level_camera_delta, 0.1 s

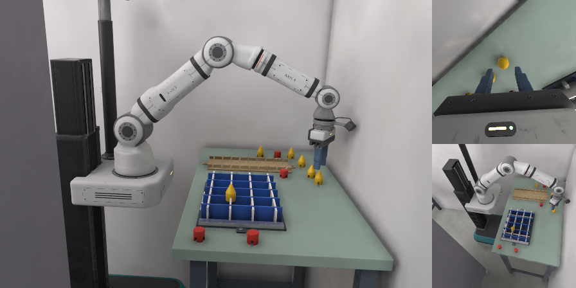R 357 386 1160, 0 100 0, -58 0 -81, 44. Camera 458, 1 27 96, 100 -2 0

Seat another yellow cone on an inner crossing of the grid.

R501506501
